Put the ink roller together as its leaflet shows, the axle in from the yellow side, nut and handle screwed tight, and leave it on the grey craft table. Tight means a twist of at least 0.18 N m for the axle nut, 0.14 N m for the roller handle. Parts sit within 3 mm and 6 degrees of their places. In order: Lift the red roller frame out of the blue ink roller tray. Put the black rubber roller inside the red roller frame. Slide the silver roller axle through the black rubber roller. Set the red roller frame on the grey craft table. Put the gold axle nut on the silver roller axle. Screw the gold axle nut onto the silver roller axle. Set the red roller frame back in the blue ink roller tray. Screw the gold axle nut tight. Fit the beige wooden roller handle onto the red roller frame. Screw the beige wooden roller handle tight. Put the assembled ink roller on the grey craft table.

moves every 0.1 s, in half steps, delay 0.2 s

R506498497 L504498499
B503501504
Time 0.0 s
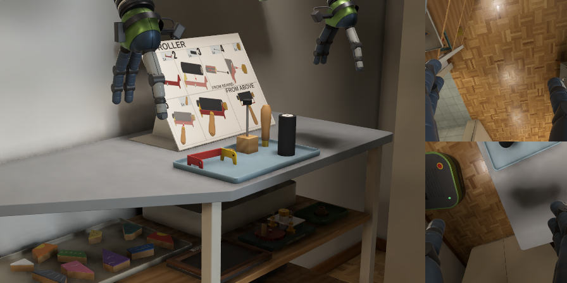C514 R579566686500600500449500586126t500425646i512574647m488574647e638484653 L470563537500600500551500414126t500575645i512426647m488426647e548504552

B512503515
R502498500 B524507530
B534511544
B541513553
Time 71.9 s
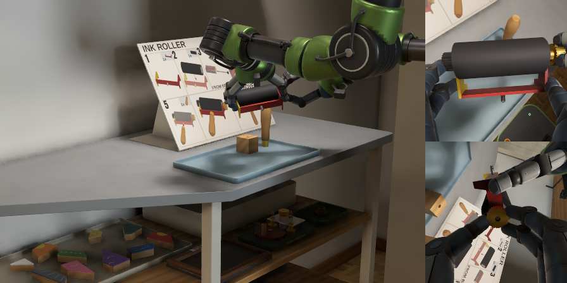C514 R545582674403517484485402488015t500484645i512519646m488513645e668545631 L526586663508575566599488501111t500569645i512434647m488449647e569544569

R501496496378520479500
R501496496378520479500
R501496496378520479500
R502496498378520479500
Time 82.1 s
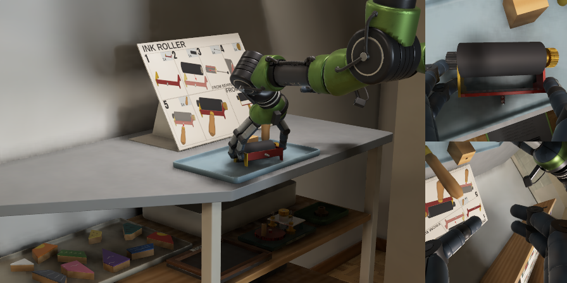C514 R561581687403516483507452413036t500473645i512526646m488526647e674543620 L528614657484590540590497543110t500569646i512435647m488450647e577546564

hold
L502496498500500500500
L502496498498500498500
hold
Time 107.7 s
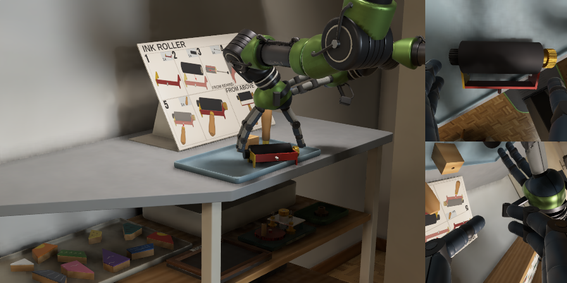C514 R550582678407528476511459409028t500477646i512521646m488522647e673544627 L535612656500600506599499516126t500575646i512426646m488426647e567542580

hold
hold
hold
Lt500496500i500505501m500504500
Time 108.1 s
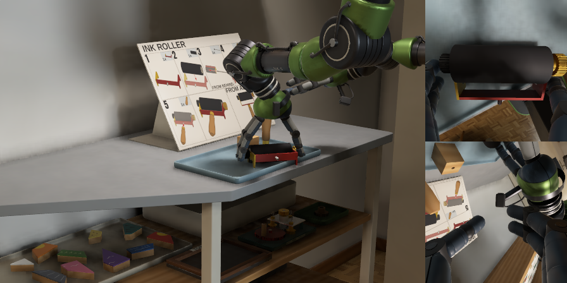C514 R550582678407528476511459409028t500477646i512521646m488522647e673544627 L536616656500600506599499516126t500575646i512426646m488426647e566542580

Lt500495500i500506501m500505500
hold
Lt500496500i500504500m500504500
Lt500496500i500499500m500504500
Lt500501500m500504500
Lm500504500
Lm500504500
Lm500504500
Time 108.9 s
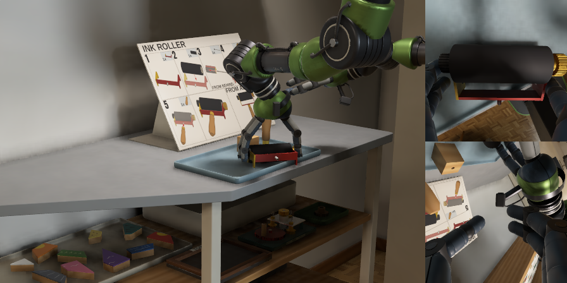C514 R550582678407528476511459409028t500477646i512521646m488522647e673544627 L536616656500600506599499516120t500571646i512430647m488437647e567542580

Lm500504500
Lm500504500
Lm500504500
Lm500504500
Lm500504500
Lm500504500
Lm500504500
Lt500498501i500501500m500501500
Lt500490503i500507502m500506501
Lt500480504i500515503m500514500
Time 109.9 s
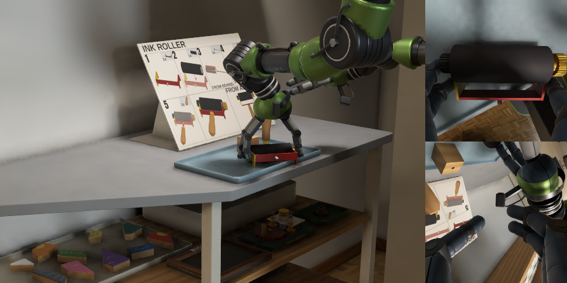C514 R550582678407528476511459409028t500477646i512521646m488522647e673544627 L535616656500600506599499516113t500568647i512432647m488446647e567542580

Lt500473504i500521504m500520500
Lm500520500
Lt500475503i500522504m500521500
Lm500522500
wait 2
L500494500
L500492500
L500488500
L502486498
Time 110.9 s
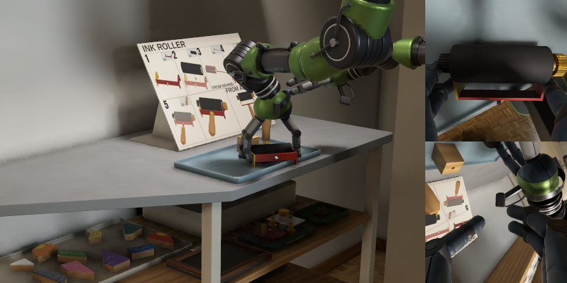C514 R550582678407528476511459409028t500477646i512521646m488522647e673544627 L535616656500600506599499516110t500566647i512432647m488446647e567542580

L502488498
hold
hold
L500494500
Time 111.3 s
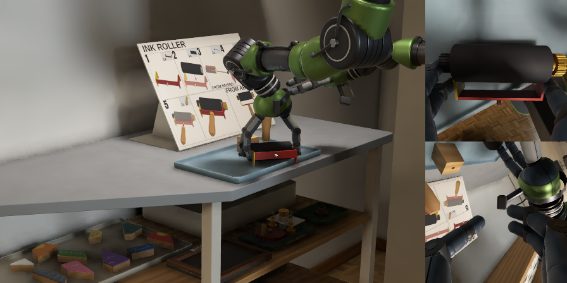C514 R550582678407528476511459409028t500477646i512521646m488522647e674544627 L535615656500600506599499516110t500566647i512432647m488446647e567542580

hold
hold
R500502498493504497500 L502492498
R499504496485506497500 L502488498
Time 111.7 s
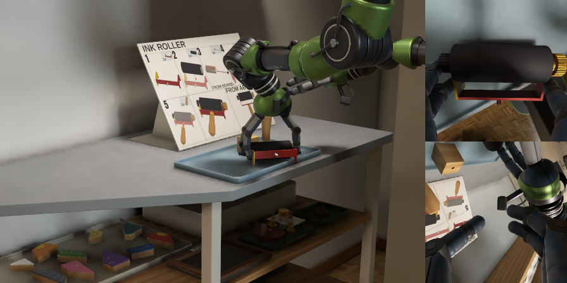C514 R550582678407528476511459409028t500477646i512521646m488522647e674544627 L535614656500600506599499516110t500566647i512432647m488446647e567542580

R499508494476510492500 L502484498
R499512492470514491500 L500484498
R496514491465516488500 L495484497
R496514491461516489500 L489484494
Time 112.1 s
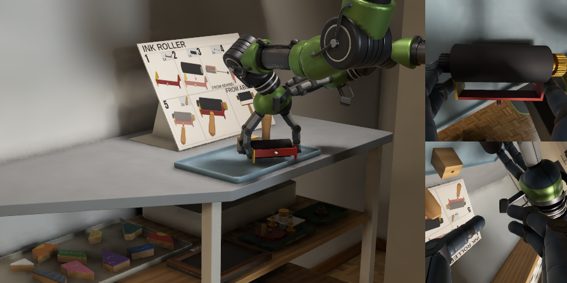C514 R550583678407528477506450414028t500477646i512521646m488522647e673544627 L535613656500600506599500516110t500566647i512432647m488446647e567542580

R496514491461516489500 L482488493
R496516491459516489500 L476492490502498500500
R496516491461516487500 L474496490
R497516492459516487500 L474498489
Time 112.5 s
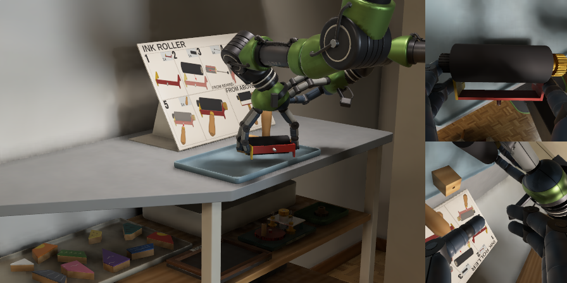C514 R549586677407530480494431428028t500477646i512521646m488522647e672545629 L533611655500600506599499517110t500566647i512432647m488446647e566542580

R496514491461516487500 L474498489
R496514491461516487500 L474498489
R496514491461516487500 L474496490502500500500
R497516492459516489500 L474496490
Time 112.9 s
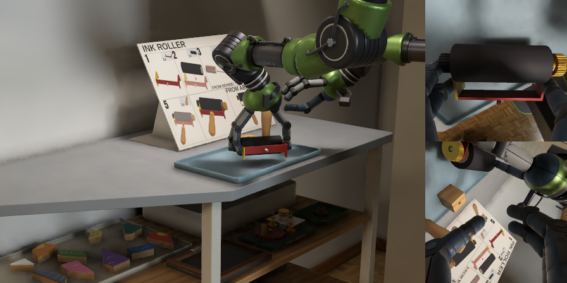C514 R548589675407532482481417448028t500477646i512521646m488522647e669545631 L528611653500600507598499517110t500566647i512432647m488446647e564541580

R495514493459516489500 L476498490
R497514492461516489500 L478500490
R496514491461516487500 L480502489
R496514491461516487500 L480504491
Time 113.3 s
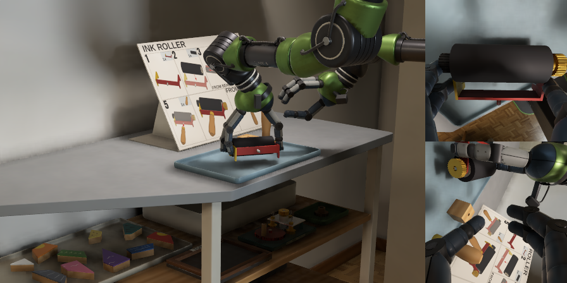C514 R547592674408534483471408473028t500477646i512521646m488522647e665546633 L523611652500600508598499517110t500566647i512432647m488446647e562540581

R496516491461516487500 L480504491502498500500
R497516492461516489500 L481504493
R497514492459516489500 L482504491
R497514492459518489500 L482504493
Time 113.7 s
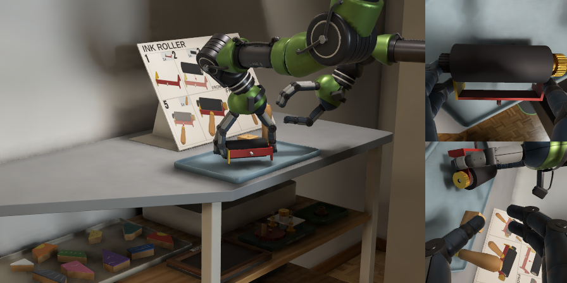C514 R546595673409538484462408499028t500477646i512521646m488522647e662546635 L519612651500600508598498518110t500566647i512432647m488446647e560540581

R496514491459516487500 L482504491
R496514491461516487500 L482504493
R497516492461516489500 L484504493502500502500
R497516492461516489500 L489502496
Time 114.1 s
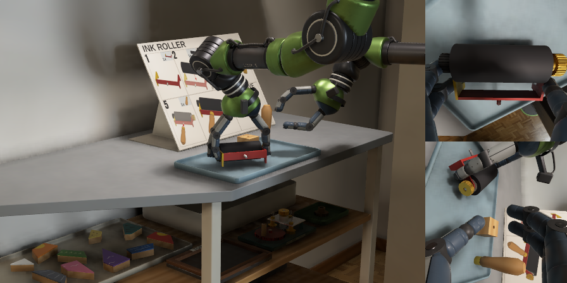C514 R545598672410541484456414526028t500477646i512521646m488522647e658546638 L516614649500600508598498518110t500566647i512432647m488446647e558539582

R497516492459516489500 L493502495
R497514492459516487500 L498502498
R495514493461518489500
R497514492461518489500 L500500500
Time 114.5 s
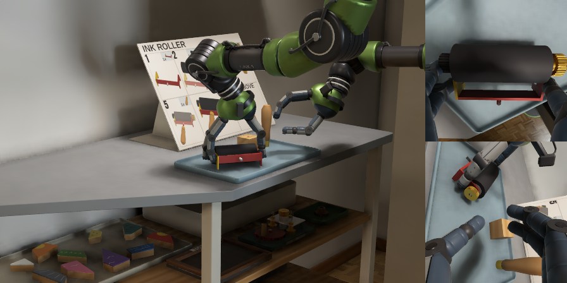C514 R544601670411543483455426550028t500477646i512521646m488522647e654546640 L514615649500600509598499518110t500566647i512432647m488446647e557539582

R496516491461516489500 L502500498
R497514492459516489500 L502500498
R497516492461516489500 L502500498
R492518491461516489500
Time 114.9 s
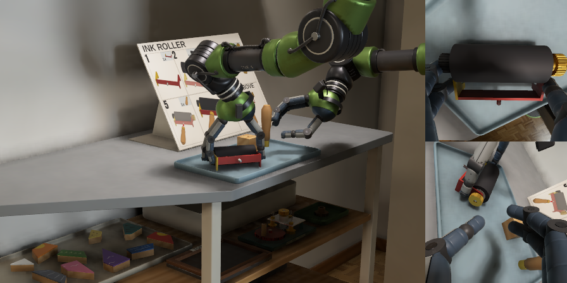C514 R543604669413545482456445571028t500477646i512521646m488522647e651546643 L514616649500600509598499518110t500566647i512432647m488446647e557539582

R482524489468514490500
R474532489474510492500
R468534490485506497500
R470532489
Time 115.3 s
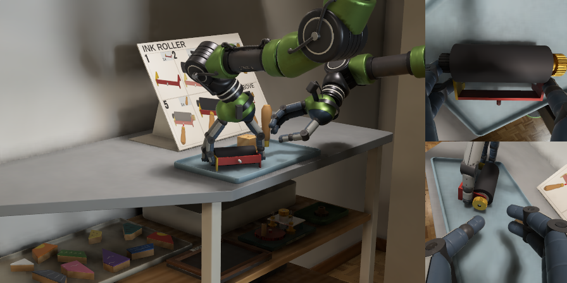C514 R541608668414547480461465585028t500477646i512521646m488522647e646545646 L514616649499600509598499518110t500566647i512432647m488446647e557539582

R480520491
hold
hold
R502498500
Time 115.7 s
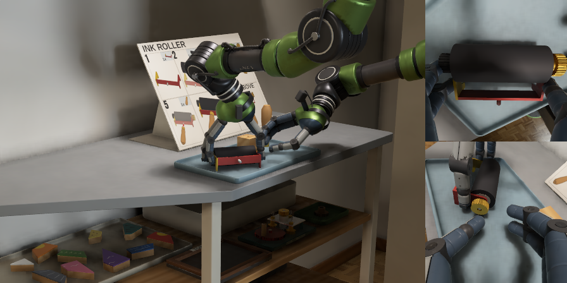C514 R536613666414547479462470587028t500477646i512521646m488522647e642544649 L513616649499600509598499518110t500566647i512432647m488446647e557539582

hold
hold
Lt500477503
hold
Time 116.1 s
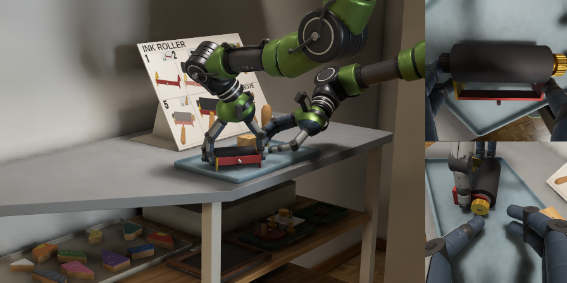C514 R536613666414547479462469587028t500477646i512521646m488522647e641544649 L513616649499600509598499518110t500566647i512432647m488446647e557539582

R497498496
R493498495
R489498494500500498500 L502498500
R489498496
R489498496
R491498494
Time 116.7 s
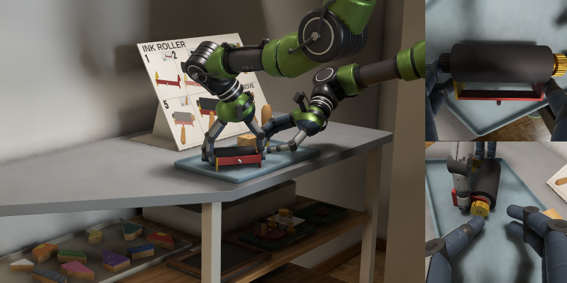C514 R534613665414547479462470587028t500477646i512521646m488522647e640544649 L513616649499600509598499518110t500566647i512432647m488446647e557539582

R493498493
R495498495
R496498499
R496498499
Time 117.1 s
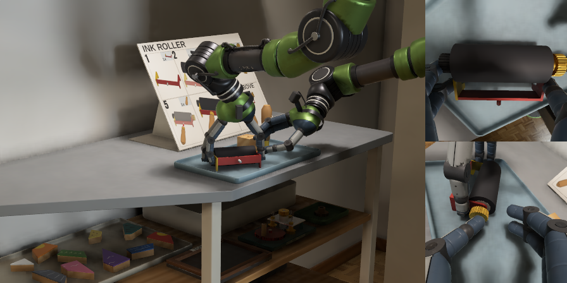C514 R532613665415548479462470587028t500477646i512521646m488522647e639544650 L513616649499600509598499518109t500566647i512432647m488446647e557539582

R495498497t500499500
R502498500 L502496498
hold
hold
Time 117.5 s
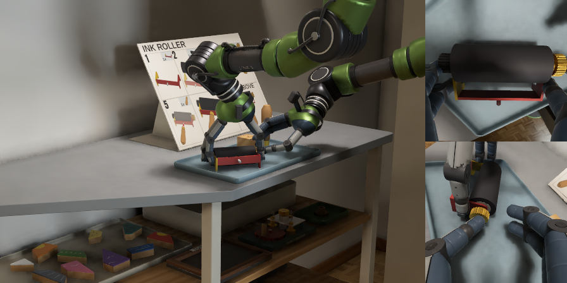C514 R532613665415548479461470587027t500477645i512521646m488522647e639544650 L513616649499600509598499518109t500565647i512432647m488446647e557539582

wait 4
R500498498
hold
hold
R500498498
hold
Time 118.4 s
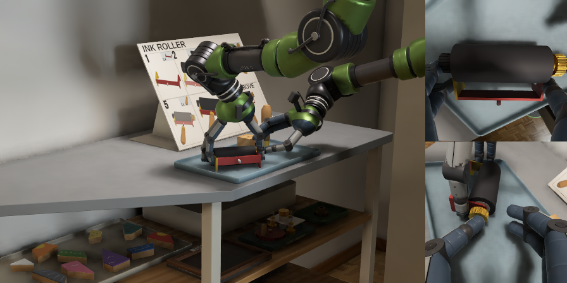C514 R532613665415548479462470587028t500477645i512521646m488522647e639544650 L513616649499600509598499518109t500565647i512432647m488446647e557539582

hold
R500498498
hold
hold
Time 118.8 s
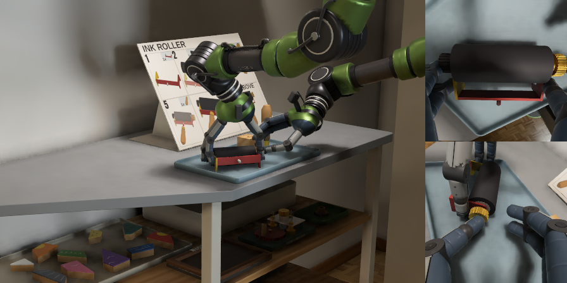C514 R532613665415548479461470587028t500477645i512521646m488522647e639544650 L513616649500600509598499518109t500565647i512432647m488446647e556539582

R500498500
R497496505
R496494511
R494498513
